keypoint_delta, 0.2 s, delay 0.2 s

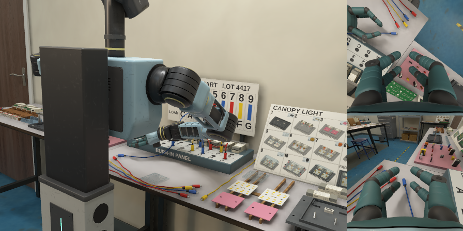R -171 419 1356, -93 30 23, 23 -1 97, 21, tips 19 -19 131, 19 19 131, -19 18 131, -19 -18 131. L -283 269 1452, 0 98 -21, -100 0 1, 16, tips 19 16 131, 19 -16 131, -19 -16 131, -19 16 131. Base. Camera 504, 1 22 98, 100 -3 0

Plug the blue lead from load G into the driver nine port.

R484545497499483520502484510t500500500i500500500r500500500 L500500500504500500495500501t500500500i500500500m500499500r500500500 B500500500
